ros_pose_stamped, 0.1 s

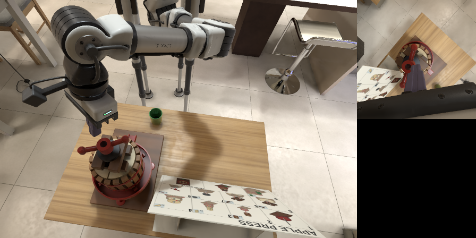R 779 -191 1103, 19 -21 -96, -75 -66 -1, 0. Base. Camera 995 -36 1504, -49 9 -86, 11 99 4
pose: {position: {x: 0.7790, y: -0.1914, z: 1.1033}, orientation: {x: 0.900, y: -0.411, z: 0.132, w: 0.054}}
gripper: {position: 0.0000}
base: {forward: 0.0000, left: 0.0000, turn_left: 0.000}

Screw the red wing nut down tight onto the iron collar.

pose: {position: {x: 0.7735, y: -0.1936, z: 1.1040}, orientation: {x: 0.921, y: -0.345, z: 0.173, w: 0.057}}
gripper: {position: 0.0003}
base: {forward: -0.0001, left: 0.0002, turn_left: 0.000}
